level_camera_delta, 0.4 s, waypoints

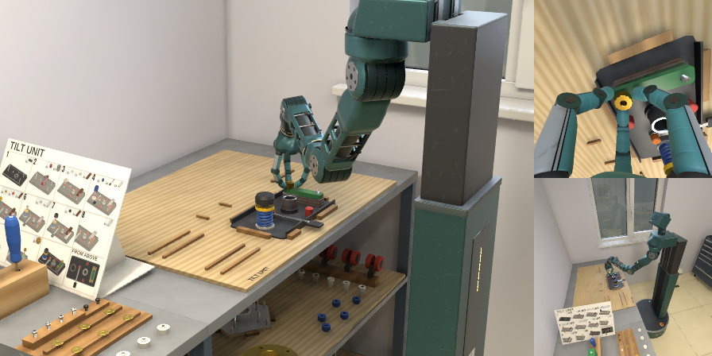R 66 777 2228, 0 100 1, 14 1 -99, 30, tips 0 -23 153, 20 12 152, -20 12 152. Base. Camera 1629, 0 33 95, 100 0 0

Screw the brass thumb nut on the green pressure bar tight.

R501501499500501500499t500500500i500500500m500500500 B500500500
